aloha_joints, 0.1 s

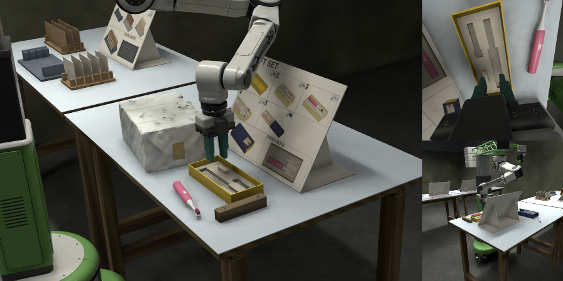R joints 4 82 118 122 -67 -70 -54, 468 -269 80, 0 -1 -100, -98 -21 0, 30. Torso joints 494. Base. Camera 55 -1727 781, 24 88 -40, 96 -29 -6
[0.068, 1.434, 2.067, 2.122, -1.172, -1.228, -0.935, 0.32, 0.494, 0.000, 0.000, 0.000]

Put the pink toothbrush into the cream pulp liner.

[0.186, 1.404, 2.034, 2.120, -1.177, -1.269, -0.988, 0.32, 0.494, 0.000, 0.000, 0.000]
